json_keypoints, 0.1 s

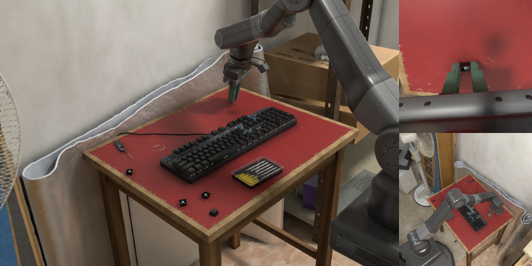R 713 -154 30, 19 5 -98, -26 97 0, 18. Base. Camera -246 918 710, 63 -60 -49, -71 -71 -5
{"arm": {"points": [691.1, -159.4, 147.3, 718.3, -171.9, 29.6, 708.5, -135.7, 29.5]}, "base": [0.0, 0.0, 0.000]}

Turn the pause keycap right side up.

{"arm": {"points": [704.0, -133.9, 149.6, 706.7, -152.7, 29.8, 690.7, -121.5, 29.7]}, "base": [-0.1, 0.2, 0.000]}
